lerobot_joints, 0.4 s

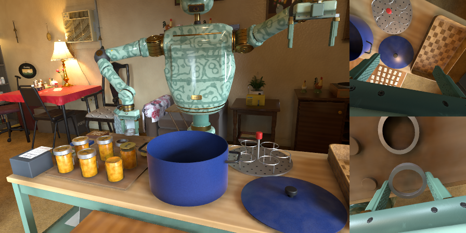R joints 72 79 -122 126 64 -61 -93, 239 -363 832, 1 -1 -100, -12 -99 1, 71. L joints 126 49 -109 61 154 -133 59, 522 435 1263, 0 0 -100, 0 100 0, 110. Torso joints 399. Base. Camera 1427 199 1282, -93 -24 -28, -23 97 -5
{"right_j1.pos": 72.1, "right_j2.pos": 78.8, "right_j3.pos": -122.0, "right_j4.pos": 125.5, "right_j5.pos": 63.8, "right_j6.pos": -61.3, "right_j7.pos": -92.9, "right_grip.pos": 64, "left_j1.pos": 126.1, "left_j2.pos": 48.7, "left_j3.pos": -108.7, "left_j4.pos": 60.8, "left_j5.pos": 153.9, "left_j6.pos": -132.7, "left_j7.pos": 59.4, "left_grip.pos": 100, "t1.pos": 398.8, "forward.pos": 0.0, "left.pos": 0.0, "turn_left.pos": 0.0}

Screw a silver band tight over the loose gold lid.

{"right_j1.pos": 82.9, "right_j2.pos": 70.7, "right_j3.pos": -114.2, "right_j4.pos": 123.0, "right_j5.pos": 86.2, "right_j6.pos": -75.0, "right_j7.pos": -104.8, "right_grip.pos": 53, "left_j1.pos": 126.1, "left_j2.pos": 48.8, "left_j3.pos": -108.7, "left_j4.pos": 60.8, "left_j5.pos": 153.9, "left_j6.pos": -132.7, "left_j7.pos": 59.4, "left_grip.pos": 100, "t1.pos": 398.8, "forward.pos": 0.0, "left.pos": 0.0, "turn_left.pos": 0.0}
